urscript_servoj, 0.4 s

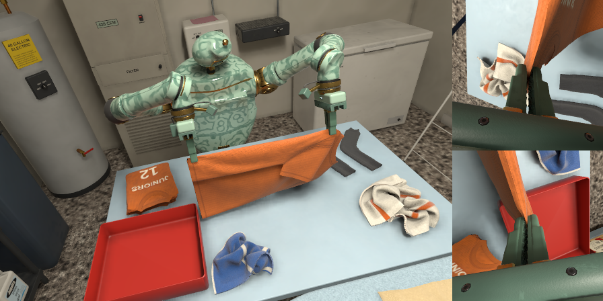R joints 130 26 -83 81 -130 123 -77, 616 -133 1079, 32 0 -95, 95 -1 32, 3. L joints -27 139 57 81 143 -98 -29, 625 298 1077, 31 0 -95, -95 2 -31, 5. Torso joints 177. Base. Camera 1294 -98 1584, -80 8 -60, 19 97 -12
servoj([2.2667, 0.4535, -1.4534, 1.4179, -2.2618, 2.1488, -1.3361]) # right
rq_move(248) # right
servoj([-0.4629, 2.4256, 0.9974, 1.4202, 2.4934, -1.7017, -0.5038]) # left
rq_move(244) # left
set_torso([0.177])
set_base([0.000, 0.000, 0.0000])

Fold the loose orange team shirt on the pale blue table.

servoj([2.4109, 0.4079, -1.4689, 1.2966, -2.2455, 2.1970, -1.4283]) # right
rq_move(255) # right
servoj([-0.4218, 2.4693, 1.1009, 1.2860, 2.5547, -1.8582, -0.4800]) # left
rq_move(240) # left
set_base([0.000, 0.000, 0.0001])
